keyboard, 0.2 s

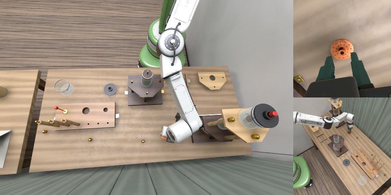R 169 766 35, 0 100 1, -98 0 20, 34. Base. Camera 1541, 6 95 31, 100 -7 0

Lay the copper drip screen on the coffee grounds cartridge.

> f2
